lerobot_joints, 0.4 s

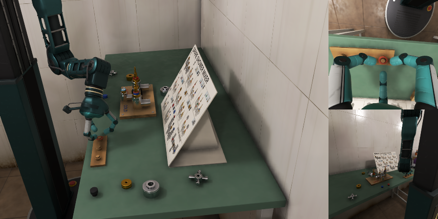R joints 44 -5 111 -36 -88 -118, 248 -249 884, 0 0 -100, 35 94 0, 35, tips 0 -26 136, 22 13 136, -23 13 136. Torso joints 786. Base. Camera 519 -1222 1544, -3 86 -50, 100 0 -5
{"j1.pos": 43.7, "j2.pos": -5.2, "j3.pos": 111.2, "j4.pos": -35.9, "j5.pos": -88.0, "j6.pos": -118.0, "grip.pos": 24, "thumb_x.pos": 0.0, "thumb_y.pos": -25.9, "thumb_z.pos": 135.9, "index_x.pos": 22.2, "index_y.pos": 12.8, "index_z.pos": 136.1, "middle_x.pos": -22.5, "middle_y.pos": 13.0, "middle_z.pos": 136.4, "t1.pos": 785.6, "forward.pos": 0.0, "left.pos": 0.0, "turn_left.pos": 0.0}

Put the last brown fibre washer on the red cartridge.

{"j1.pos": 43.7, "j2.pos": -5.7, "j3.pos": 107.5, "j4.pos": -36.1, "j5.pos": -84.5, "j6.pos": -115.5, "grip.pos": 24, "thumb_x.pos": 0.0, "thumb_y.pos": -26.3, "thumb_z.pos": 135.9, "index_x.pos": 21.5, "index_y.pos": 13.0, "index_z.pos": 136.0, "middle_x.pos": -22.6, "middle_y.pos": 13.0, "middle_z.pos": 136.3, "t1.pos": 785.7, "forward.pos": 0.0, "left.pos": 0.0, "turn_left.pos": 0.0}
